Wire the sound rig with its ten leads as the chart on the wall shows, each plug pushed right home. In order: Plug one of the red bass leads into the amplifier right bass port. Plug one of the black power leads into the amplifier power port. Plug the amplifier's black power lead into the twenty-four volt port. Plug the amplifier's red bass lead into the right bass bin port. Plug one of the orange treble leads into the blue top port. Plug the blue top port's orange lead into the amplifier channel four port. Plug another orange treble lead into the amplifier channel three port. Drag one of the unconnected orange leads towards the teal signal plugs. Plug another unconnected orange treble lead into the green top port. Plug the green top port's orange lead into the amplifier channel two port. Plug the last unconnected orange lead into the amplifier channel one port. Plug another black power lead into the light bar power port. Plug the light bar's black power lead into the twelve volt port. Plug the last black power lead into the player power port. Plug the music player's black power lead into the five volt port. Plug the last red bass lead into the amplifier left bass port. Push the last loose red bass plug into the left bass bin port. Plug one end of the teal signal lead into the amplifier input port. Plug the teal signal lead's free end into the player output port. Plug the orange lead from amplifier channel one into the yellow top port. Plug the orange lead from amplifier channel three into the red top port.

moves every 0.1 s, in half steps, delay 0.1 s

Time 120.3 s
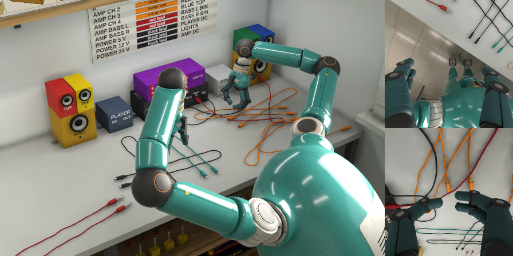C534 R544793723486598488565500424020t500481629i512518631m488518631e624744709 L490743579500600500546500589126t500575645i512426647m488426647e480718513

R500500500
hold
Re499492496
hold
R500502500502498500500e499486494
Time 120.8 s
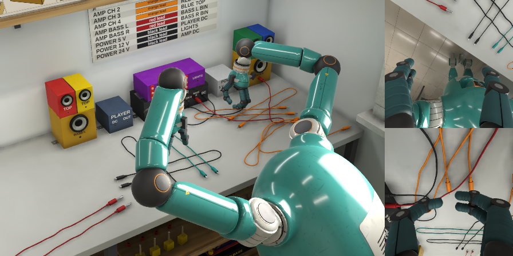C534 R543793723486598488565500424020t500481629i512518631m488518631e624742708 L490743579500600500546500589126t500575645i512426647m488426647e480718513

Re499490496
R500502498500496500500
R498512500500480500500
R500524502500464498500
R500530502500454500500
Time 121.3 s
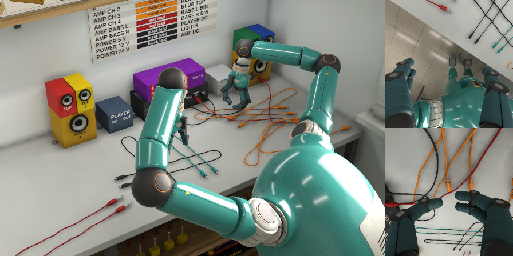C534 R543795723488598487572500431020t500481629i512518631m488518631e622742709 L490743579500600500546500589126t500575645i512426647m488426647e480718513

R498530502502452500500
R498530502502454500500
R498530500502456500500
R498532500500472500500e492516508
R498530500e499514504
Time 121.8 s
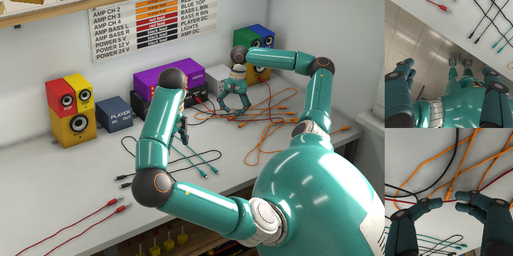C534 R543803723494599484594500467020t500481629i512518631m488518631e619747711 L490743579500600500546500589126t500575645i512426647m488426647e480718513

R500524500500502500500e501516504
R500514498502508500500
R494508491500528500500
R484502485500548500500
R482500481500552500500
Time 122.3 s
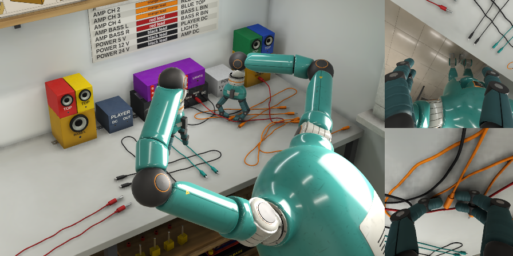C534 R542808722492598485589500455020t500481629i512518631m488518631e619747711 L490743579500600500546500589126t500575645i512426647m488426647e480718513

R481500480500546500500
R481500480500532500500
R481500480500516500500
R487498488500506500500
R497498497
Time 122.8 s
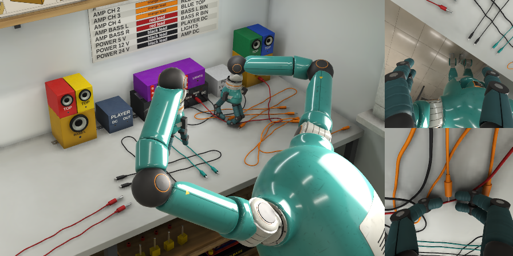C534 R538808718488599488572500430020t500481629i512518631m488518631e619749712 L490743579500600500546500589126t500575645i512426647m488426647e480718513

R508496508
R518496517
R521500522
R521504520
R518504519
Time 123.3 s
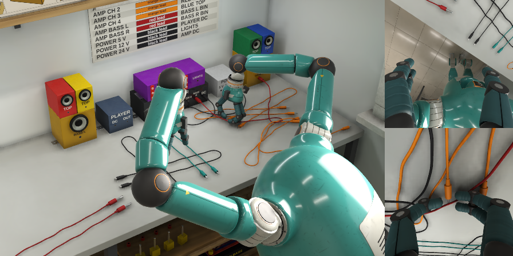C534 R540807720488599488571500430020t500481629i512518631m488518631e620745710 L490743579500600500546500589126t500575645i512426647m488426647e480718513

R516502517
R514500517
R512500516
R505502505
R499504494
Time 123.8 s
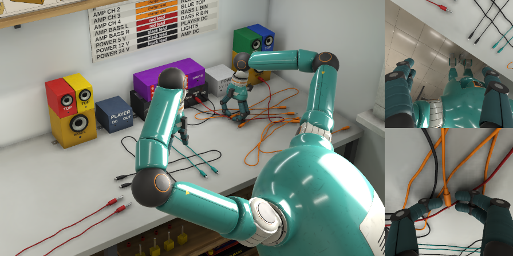C534 R545808725488599488571500430020t500481629i512518631m488518631e622738707 L490743579500600500546500589126t500575645i512426647m488426647e480718513

R497504495
hold
hold
hold
Ri500501501
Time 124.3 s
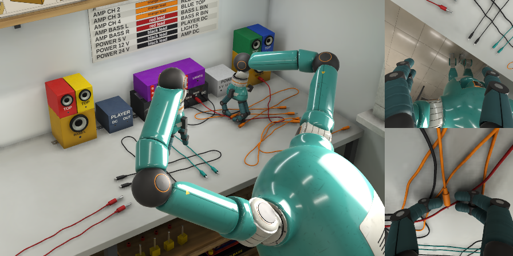C534 R544808724488599488571500430020t500481629i512517630m488518631e622739707 L490743579500600500546500589126t500575645i512426647m488426647e480718513

hold
hold
hold
R498486498
R497466497i500502501
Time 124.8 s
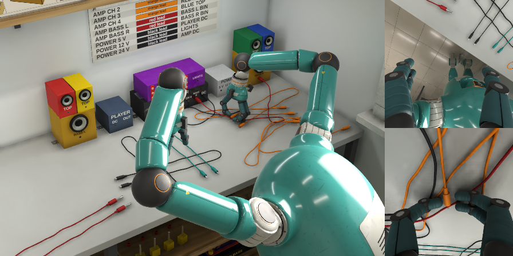C534 R544808724488599488571500430020t500481629i512518630m488518631e622739707 L490743579500600500546500589126t500575645i512426647m488426647e480718513

R503448493i500501500
R510444488498498500500
R523454474498492500500i500499500
R537472463498488500500
R539482463500488500500
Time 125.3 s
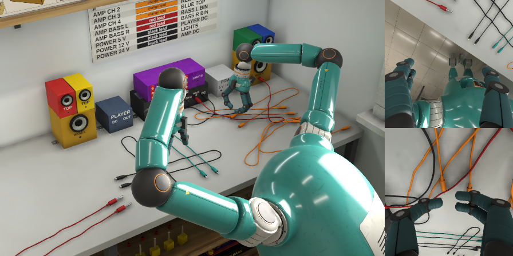C534 R546796721488598487573500432020t500481629i512519631m488518631e624732703 L490743579500600500546500589126t500575645i512426647m488426647e480718513

R532486468500490500500e528476469
R522492479498494500500e521496485
R512496489e513502495
R505498495e506502501
hold
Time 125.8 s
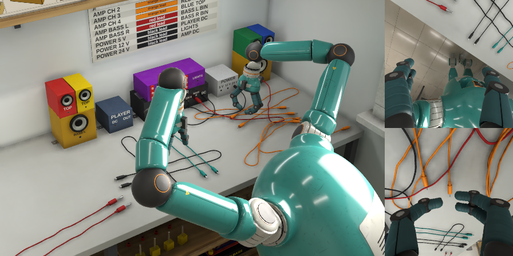C534 R554793714488598486578500437020t500481629i512518631m488518631e630725696 L490743579500600500546500589126t500575645i512426647m488426647e480718513

R500500500500498500500
hold
hold
R500520498500502500500
R497540497500504498500
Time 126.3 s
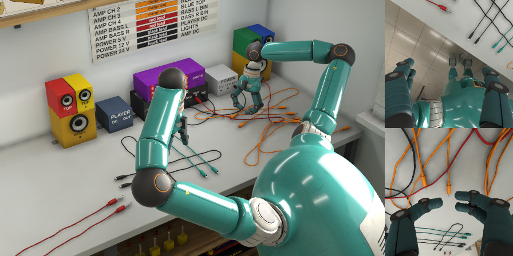C534 R554793714489598486578500438020t500481629i512518631m488518631e631725696 L490743579500600500546500589126t500575645i512426647m488426647e480718513

R497548497502504498500
R497546497
R500542498500502500500
R500538500
R500526500
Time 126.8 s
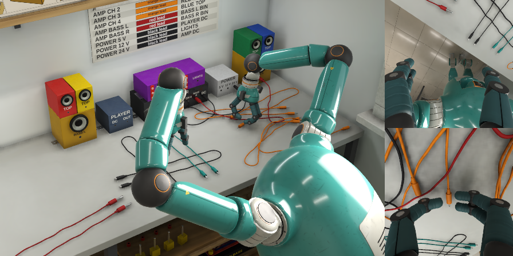C534 R553804713489599487577500436020t500481629i512518631m488518631e629727698 L490743579500600500546500589126t500575645i512426647m488426647e480718513

R500516500
hold
hold
hold
Ri500501501
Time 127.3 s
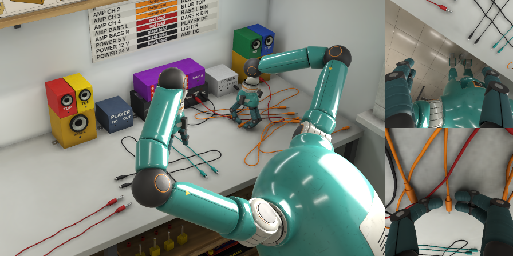C534 R553808713489599487576499436020t500481629i512518630m488518631e628728699 L490743579500600500546500589126t500575645i512426647m488426647e480718513

Rt500504500i500497501m500496500
R498502498t500505500i500496501m500495500
Rm500495500
R498502498t500504500i500496501m500495500
R498502498t500503500i500496501m500495500
Rt500503500i500496501m500495500
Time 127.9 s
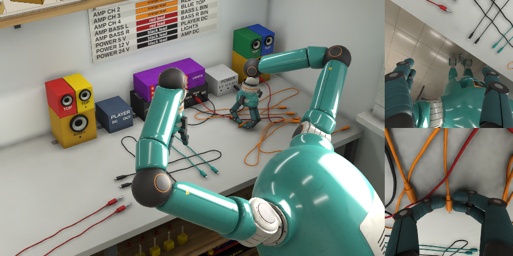C534 R553808712489599487576499436010t500486629i512514630m488513631e628728699 L490743579500600500546500589126t500575645i512426647m488426647e480718513

Rt500498500i500496501m500500499
Ri500496501m500501500
Ri500495501
Rt500503498i500499499m500498499
Rt500509495i500496497m500493497
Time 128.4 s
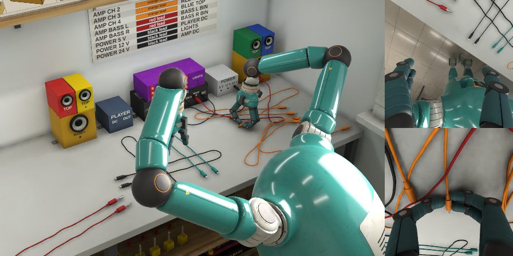C534 R553808712489599487577499436008t500485630i512509630m488512631e628728699 L490743579500600500546500589126t500575645i512426647m488426647e480718513

Rt500513492i500493495m500490494
Rt500513492i500491494m500489494
R500500500i500491495
R500496500t500509495i500494497m500492496
R500472500
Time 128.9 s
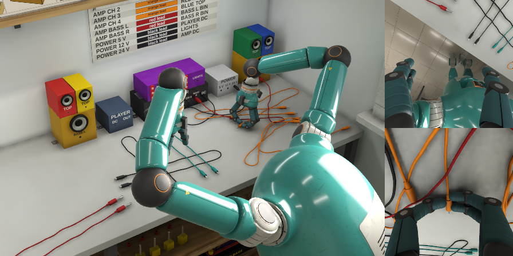C534 R553808712489599487577500436004t500488629i512508629m488510630e628729699 L490743579500600500546500589126t500575645i512426647m488426647e480718513

R500444502
R506422509500508500500m500491496
R515412521500518500500
R529422547500534500500e522486477
R542442569500550500500e525500484
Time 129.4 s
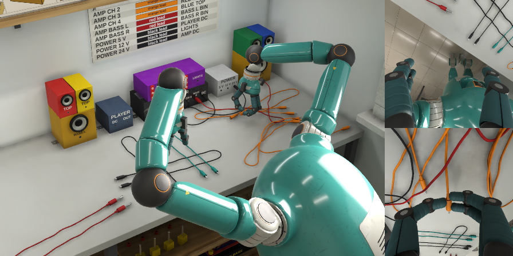C534 R555790716488599488570500428004t500488629i512508629m488510631e632724694 L490743579500600500546500589126t500575645i512426647m488426647e480718513

R550456579500558500500t500510494i500493496m500491495e524502489
R553462583500560500500i500493497
R551466585500562500500
R551466583500562500500
R544470572500554500500
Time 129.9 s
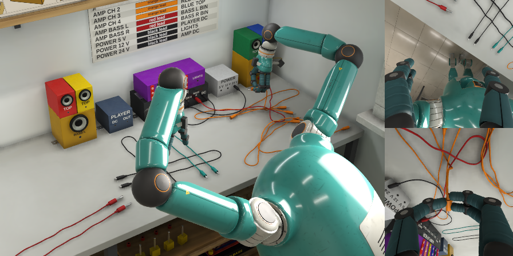C534 R567780736483598495527500404004t500488629i512508630m488510631e636723692 L490743579500600500546500589126t500575645i512426647m488426647e480718513

R535476558502542500500
R523484538502528500500
R513490522502516498500
R504496509500508498500
R501498504
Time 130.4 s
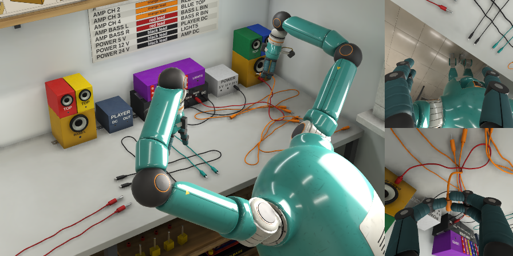C534 R576774750483598502491500400004t500488629i512508630m488510631e634723692 L490743579500600500546500589126t500575645i512426647m488426647e480718513

hold
hold
hold
hold
B496495503
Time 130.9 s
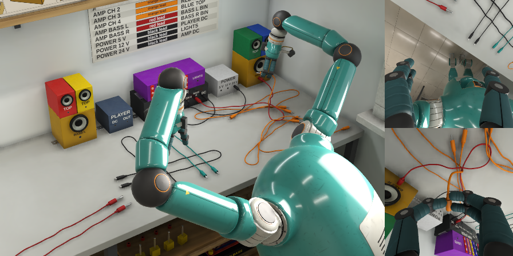C534 R576773750483599502491500400004t500488629i512508630m488510631e634723692 L490743579500600500546500589126t500575645i512426647m488426647e480718513

B491487509
B486479515
B483474518
B483474518
B486478516
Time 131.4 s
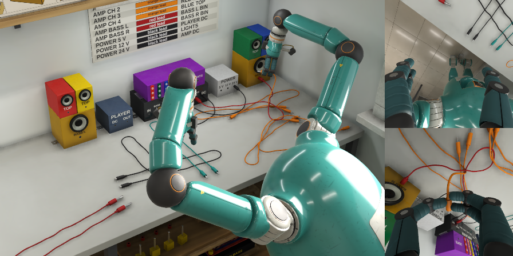C534 R578774755483599501495500400004t500488629i512508630m488510631e639723700 L500743580500600500542500591126t500575645i512426647m488426647e494718513

B491486510
hold
hold
hold
hold
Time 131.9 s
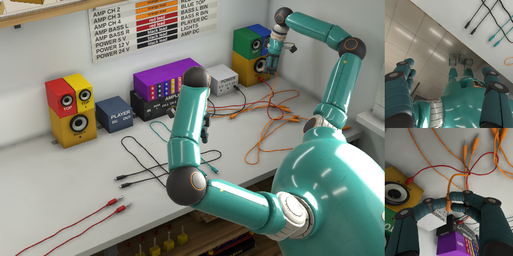C534 R578773757483599500498500400004t500488629i512508630m488510631e641723703 L504743580500600500539500592126t500575645i512426647m488426647e499718514

hold
hold
hold
R512496510500518500500
R527492523500538500500e507498494
